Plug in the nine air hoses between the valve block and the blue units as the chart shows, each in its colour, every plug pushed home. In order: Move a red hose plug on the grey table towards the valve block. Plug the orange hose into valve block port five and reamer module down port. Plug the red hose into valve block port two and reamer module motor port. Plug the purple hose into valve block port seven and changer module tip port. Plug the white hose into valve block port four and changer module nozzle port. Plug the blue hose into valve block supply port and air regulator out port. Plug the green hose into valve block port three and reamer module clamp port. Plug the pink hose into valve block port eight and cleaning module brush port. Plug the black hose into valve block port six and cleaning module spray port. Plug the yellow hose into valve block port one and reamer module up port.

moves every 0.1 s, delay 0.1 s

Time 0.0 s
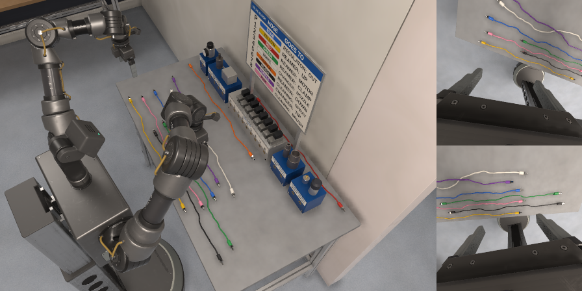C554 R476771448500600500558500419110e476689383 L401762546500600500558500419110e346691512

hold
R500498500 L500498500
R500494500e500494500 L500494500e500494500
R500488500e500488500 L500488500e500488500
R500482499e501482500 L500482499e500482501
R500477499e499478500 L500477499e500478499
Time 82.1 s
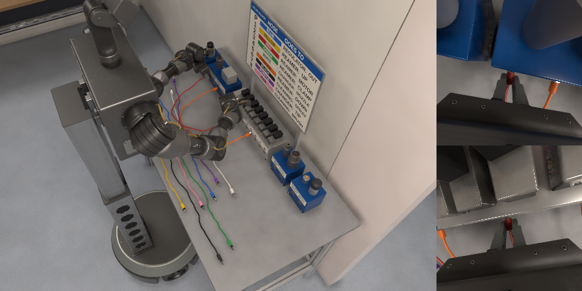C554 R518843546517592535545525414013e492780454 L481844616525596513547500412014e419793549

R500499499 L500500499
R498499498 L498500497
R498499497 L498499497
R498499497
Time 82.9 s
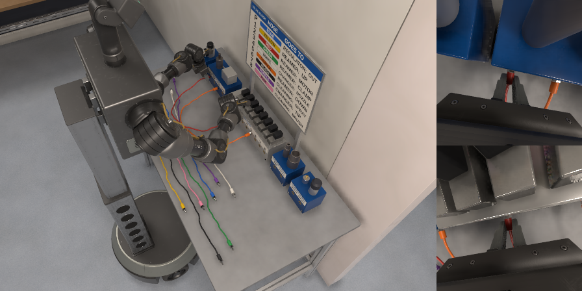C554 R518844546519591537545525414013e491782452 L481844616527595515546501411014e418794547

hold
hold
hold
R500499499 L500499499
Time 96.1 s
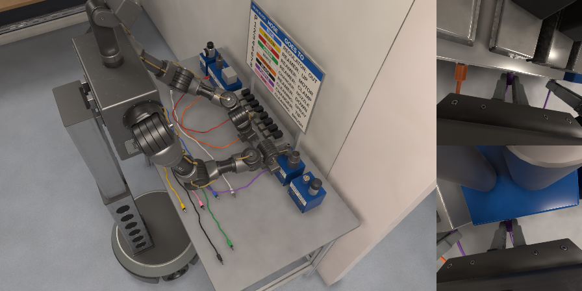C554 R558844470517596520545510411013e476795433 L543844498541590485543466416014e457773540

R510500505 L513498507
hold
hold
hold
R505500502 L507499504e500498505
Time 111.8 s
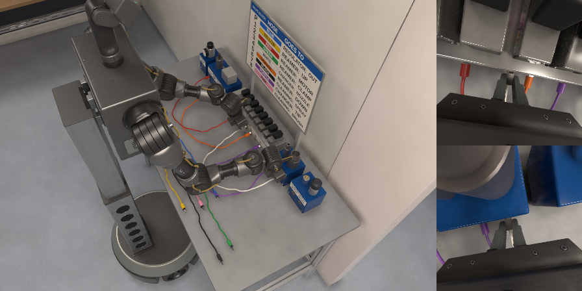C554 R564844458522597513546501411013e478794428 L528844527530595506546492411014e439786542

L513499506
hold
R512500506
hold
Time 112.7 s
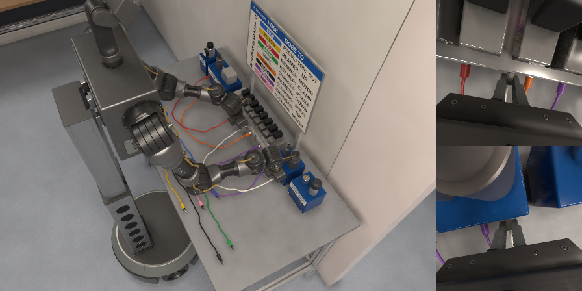C554 R564844458522597513546501411013e478795428 L528844527530595506546492411014e439786542

R497499499 L497499499
R497499499 L497499499
R497499499
hold
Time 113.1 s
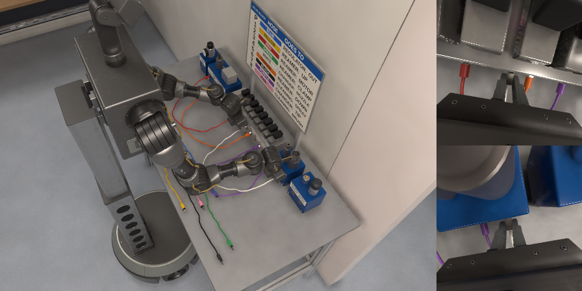C554 R564844458524596514546501411013e476795428 L528844527531595506546491412014e437787543

L497499498
R499499499 L499499499
hold
R498499499 L498499499
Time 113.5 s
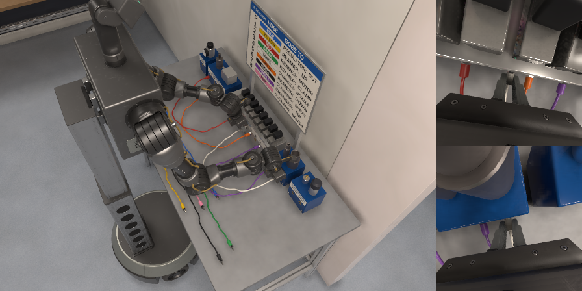C554 R564844458524596514546501411013e476795428 L528844527531595507546491412014e437787543

hold
R499499500 L499499500
hold
hold
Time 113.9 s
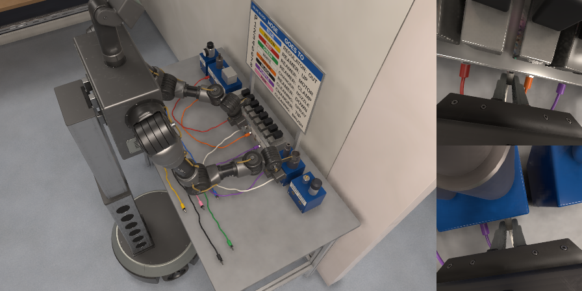C554 R564844458524596514546501411013e476795428 L528844527531595507546491412014e437787543

hold
R499500499500500500515 L500499499500500500515
R499500499500500500509 L500499499500500500509
hold
hold
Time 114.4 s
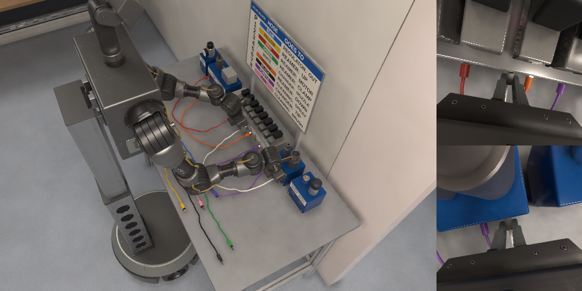C554 R564844458524596514546501411020e476795428 L528844526531595506546491412023e438787543

R500499500 L499500500
R497494499 L496495499
R493486497 L491486498
R487480494499504501500 L483479494500497500500
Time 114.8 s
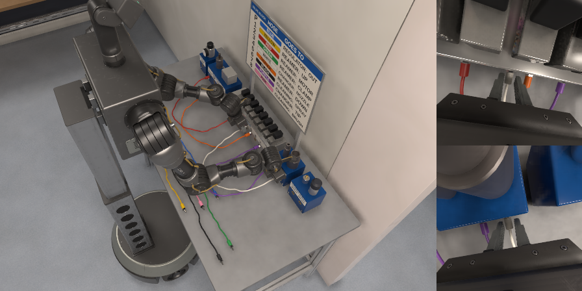C554 R563842457523596513546501411022e475796427 L527842526531595506546491412023e436788542

R482478491497508502500 L473476489501493500500
R475483487496513504500 L461482495502488500500
R469491486496516505500 L451491507502485500500
R465497488497519505500 L447499521502483501500
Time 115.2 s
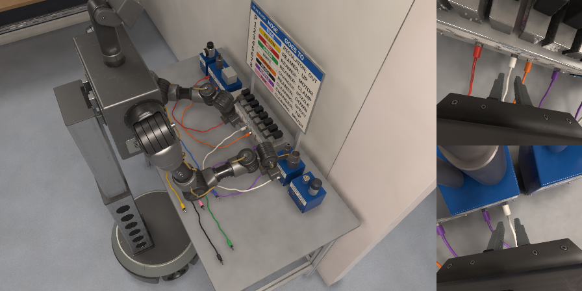C554 R555835453522597507534499406022e472797418 L515834524530595511556492417023e424793541

R463500492497519504503 L447502531501482501503
R464502494498519504500 L449503536501482501500
R465504494499520503500 L450503538501481501500
R466504494500520502500 L450503537502481501500
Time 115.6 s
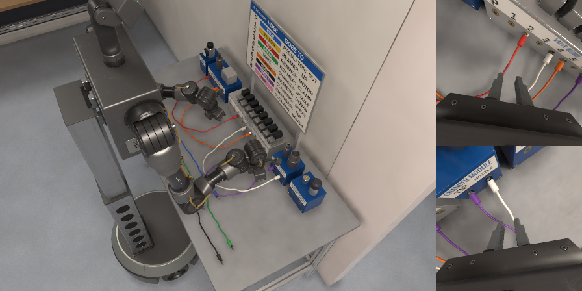C554 R540835450517599498508497400025e469798406 L494835536526595520574494433026e405797548

R467504495501519501500 L450503536501481501500e457500516
R467504496501519501500 L450503537501481502500e457499512
R468503496502520500500 L450503537500481502500e457497510
R470503496502520498500 L451503537500481501500e457495510
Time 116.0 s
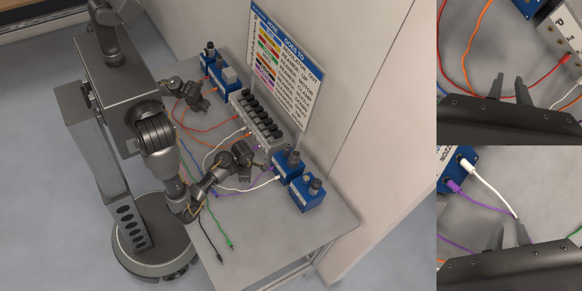C554 R528836448515599495484498401025e466797398 L476835549519595526588495452026e392797552

R471503496502519497500 L451503536500480501500e457494506
R472503496502519497500 L451503536500480501500e458493502
R473503496502519496500 L451503536500480501500e460492498
R474503497502519495500 L451502536499480501500
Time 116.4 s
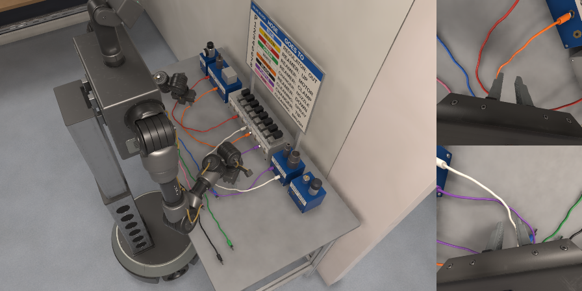C554 R516837446517598493458501409025e464795387 L456837564510595529598496478026e374795554

R474504497501519495500 L451502536499480501500
R475504497501519495500 L452503535499480501500
R476504497501518495500 L453503535499480501500
R478504497500518495500 L455504534499480500500
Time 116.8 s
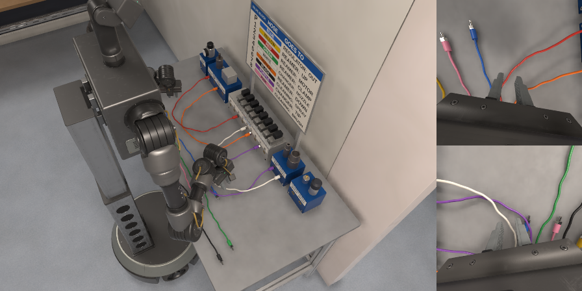C554 R506839445523597489436507424025e471790377 L436838578501596529600497506026e360792547

R480504498500516495500 L458505531499481500500
R483504498499514496500 L464507527499484500500
R486504498499512497500 L471508522499487500500
R488503498499509498500 L478508516500491500500
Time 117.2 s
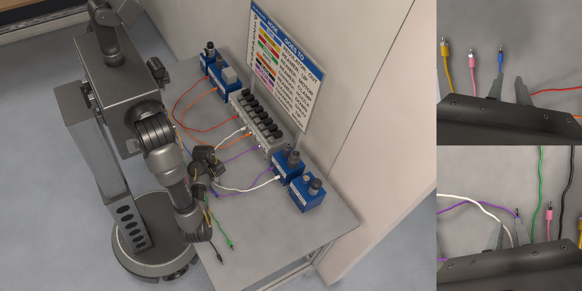C554 R497841443527595484421512440025e479787375 L419840590494596526595497532026e356792536

R490503499500506498500 L484506512500494501500
R493502499500504499500 L491504507500497501500
hold
R499500500
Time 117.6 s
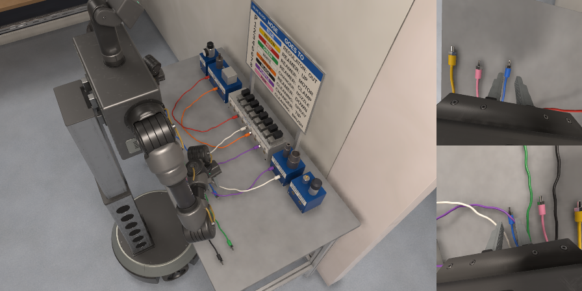C554 R493842443528594480415514449025e481787376 L411842596491597524591498541026e358793532

L500500500
hold
R501500499 L500501500
R504501495499500501500 L500504500
R508502489499500502500 L500507500
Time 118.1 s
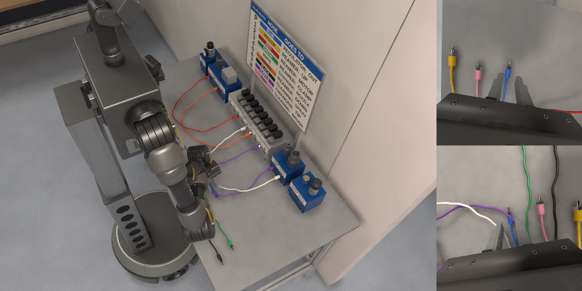C554 R493842442527594480415514449025e481786376 L411842596491597524591498541026e358793532

R512503483498500504500 L500511500500499500500
R515504478498501504500 L500514500500499501500
R516506476497501505500 L500515500500499501500
R515508478497500504500 L500515501500499501500
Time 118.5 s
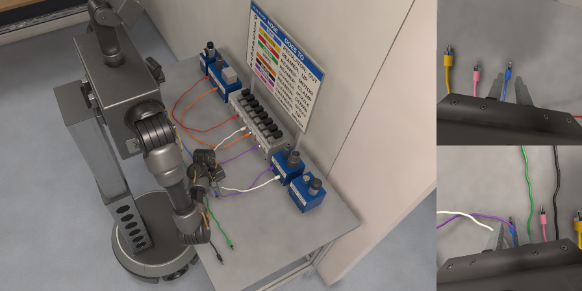C554 R498843435522595477414508449025e474786371 L411847596490596524591499542026e358793533

R510514485497500504500 L500514501
R505519492498501503500 L500512500499499500500
R502519497498501502500 L500509500
R501516499499500501500 L500508500500500500500
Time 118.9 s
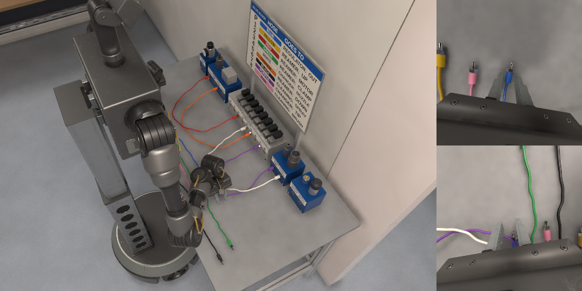C554 R502849430516595474414501450025e468788372 L411853596489597523590500543026e359794532

R501511500 L500506500
R500508499 L500504500
hold
R500501500
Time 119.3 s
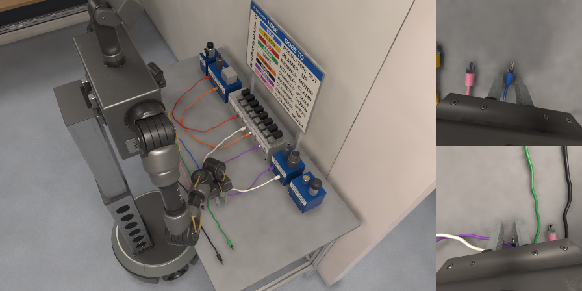C554 R502854429516595473414500449025e467789373 L411855596489597524590500543026e359794533

hold
hold
R496500507
R492500514
R491500517
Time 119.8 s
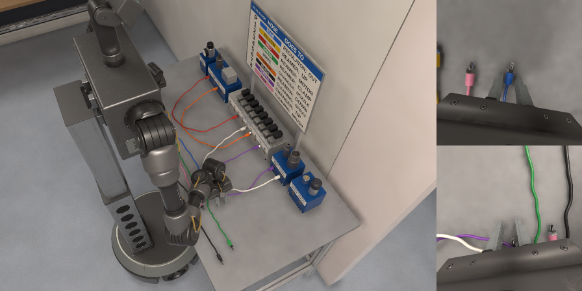C554 R501854431516595473414500449025e469789375 L411855596489596524590500543026e359794533

R491500517
R490500517
R490499517
R491499517
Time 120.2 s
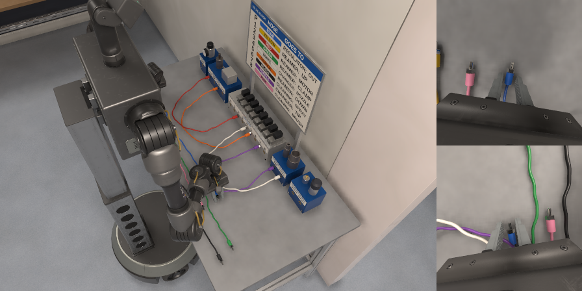C554 R497854438516595473414500449025e472791379 L411855596489597524590500543026e359794533

R491500516
R494501510
R497502504
hold
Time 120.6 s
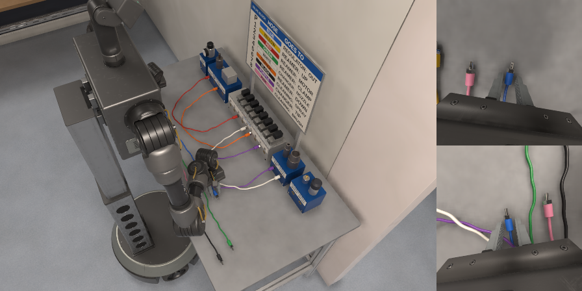C554 R494854443516595473414500449025e473792383 L411855596489597524590500543026e359794533

hold
R500501501500500500475 L500501500500500500474
hold
hold
R500501500
